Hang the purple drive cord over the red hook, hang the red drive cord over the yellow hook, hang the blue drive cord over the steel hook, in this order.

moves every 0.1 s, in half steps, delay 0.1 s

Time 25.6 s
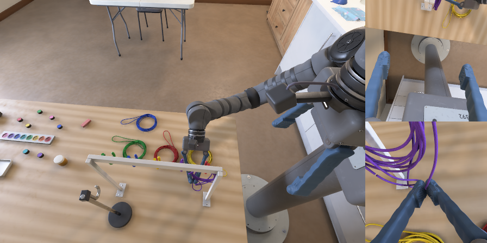C554 R510662297493565424400496506000e582644389 L552576284500600500511500599124e545533204

R514404568520446536500
R515400549522438541500
R515400530524436544500
R517402520524434544500
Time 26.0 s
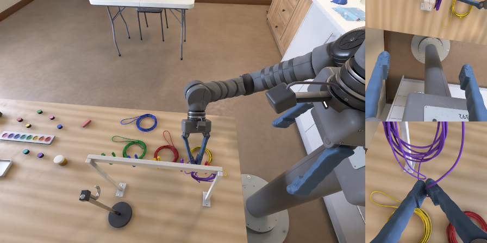C554 R512647308500572430405478478000e573632401 L552576284500600500511500599124e545533204

R516404516524434544500
R513406513526434544500
R513408506526434544500
R510412501526434544500
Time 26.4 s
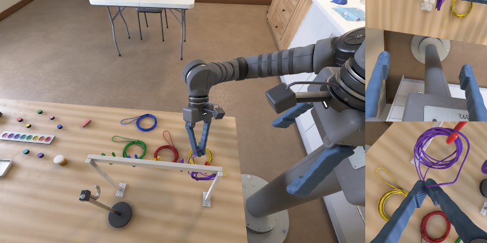C554 R514631311504581442428462442000e561614406 L552576284500600500511500599124e545533204

R508418490524434544500
R502424482524436544500
R500438475521442538500e460410468
R497450476517452533500
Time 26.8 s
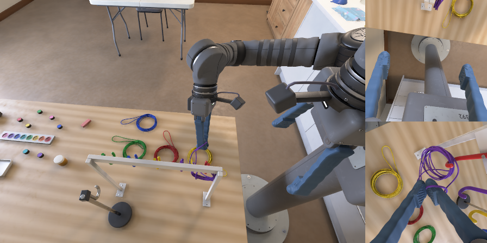C554 R516617310501590455466458416000e552595405 L552576284500600500511500599124e545533204

R497470482510470520500
hold
hold
hold
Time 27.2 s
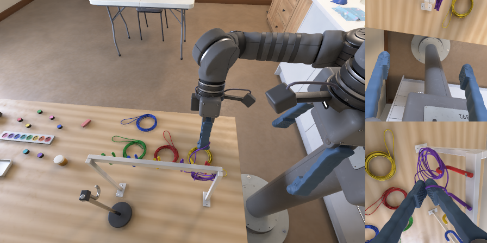C554 R515611306496593462491462408000e548585401 L552576284500600500511500599124e545533204

R500500500500500500500
hold
hold
hold
